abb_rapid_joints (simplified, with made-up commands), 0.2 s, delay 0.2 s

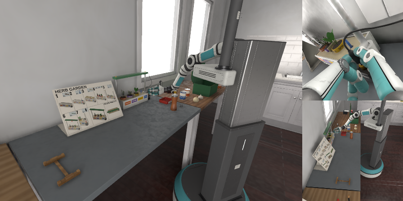R joints -7 102 45 -71 -74 -149, 726 306 99, 31 95 -6, -2 -6 -100, 33, tips 0 28 100, 14 -2 150, 14 19 147, -13 18 147, -10 -2 148. Torso joints 877. Base. Camera -679 843 547, 87 -35 -35, -36 -93 4
MoveAbsJ [-6.5,101.7,45.3,-71.0,-73.9,-149.2], v10, fine, tool0;
g_MoveTo 33.1;
Set_thumb [0.0,27.9,100.3];
Set_index [13.7,-2.1,150.4];
Set_middle [14.0,18.5,147.2];
Set_ring [-13.4,18.1,146.9];
Set_little [-9.9,-1.9,148.1];
Set_torso [877.1];
Set_base [0.0,0.0,0.0];

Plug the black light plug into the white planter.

MoveAbsJ [-6.8,101.5,45.4,-71.0,-73.1,-151.5], v20, fine, tool0;
g_MoveTo 32.5;
Set_thumb [0.0,27.3,99.7];
Set_index [1.3,-1.2,144.7];
Set_middle [13.8,18.7,147.6];
Set_ring [-12.9,17.8,147.2];
Set_little [2.2,-0.5,141.4];
Set_base [0.1,0.0,0.0];
